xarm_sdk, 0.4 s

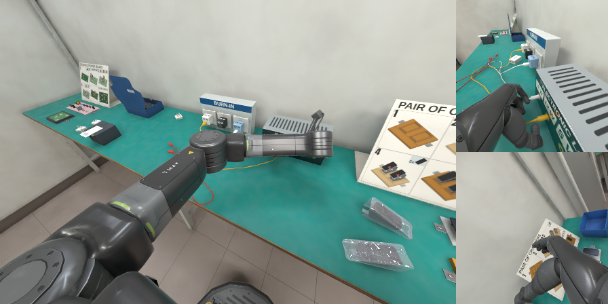R 538 -291 431, 86 45 -24, 41 -89 -19, 96, tips 15 -12 123, 21 106 124, 4 106 125, -13 107 122, -28 104 102. L 649 92 69, 58 1 -82, 2 -100 0, 27, tips 16 -18 107, 16 -76 108, 7 -44 71, -10 -41 61, -21 -40 55. Base. Head 28 37. Camera 130 39 506, 63 38 -68, 47 -88 -6
right.set_servo_cartesian([538.2, -290.8, 431.1, -142.2, -72.3, -11.6])
right.set_gripper_position(850)
right.move_thumb(14.9, -12.0, 123.1)
right.move_index(21.1, 105.7, 124.2)
right.move_middle(3.9, 106.3, 125.3)
right.move_ring(-12.6, 106.7, 121.6)
right.move_little(-28.2, 104.4, 102.2)
left.set_servo_cartesian([649.3, 91.9, 68.7, 179.9, -35.2, 1.3])
left.set_gripper_position(243)
left.move_thumb(15.7, -17.6, 107.4)
left.move_index(16.1, -76.0, 107.7)
left.move_middle(6.7, -44.1, 70.5)
left.move_ring(-9.9, -41.0, 60.9)
left.move_little(-21.4, -39.7, 55.3)
base.move(0.0, 0.0, 0.0)
head.move(28.3, 36.7)

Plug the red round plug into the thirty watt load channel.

right.set_servo_cartesian([538.2, -290.1, 431.3, -142.5, -72.3, -11.4])
left.set_servo_cartesian([592.1, 130.2, 102.5, 178.4, -42.2, -12.7])
left.set_gripper_position(252)
left.move_thumb(15.2, -17.2, 106.8)
left.move_index(15.7, -77.1, 107.8)
left.move_middle(6.7, -44.1, 72.9)
left.move_ring(-9.9, -39.3, 65.1)
left.move_little(-21.5, -39.7, 57.7)
